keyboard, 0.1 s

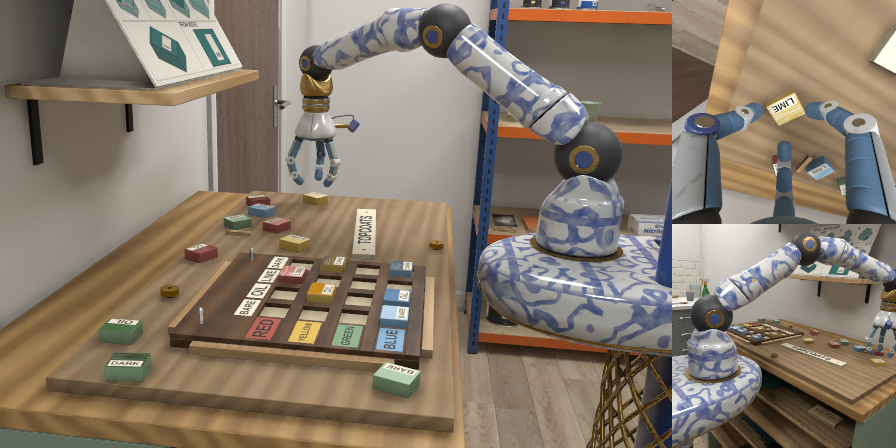R -37 343 1526, 1 100 -1, -19 -1 -98, 54, tips 0 -35 146, 31 18 147, -30 18 146. Base. Camera 418, 1 28 96, 100 -3 0

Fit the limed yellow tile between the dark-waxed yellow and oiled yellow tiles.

> f2
